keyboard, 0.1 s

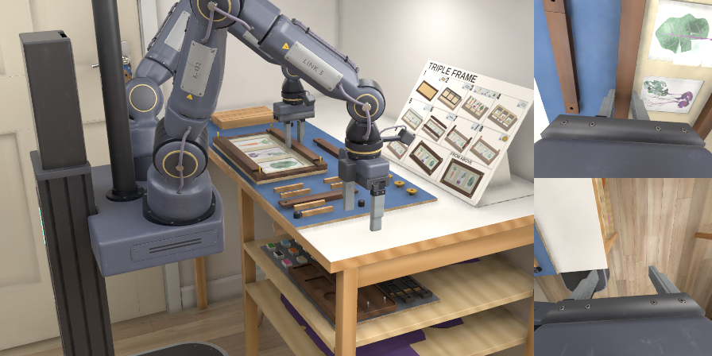R 168 532 1154, 0 100 0, 38 0 -92, 92. L 63 609 1827, 0 100 0, -92 0 -39, 27. Camera 653, -1 37 93, 100 3 0

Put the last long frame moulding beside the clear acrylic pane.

L> z12
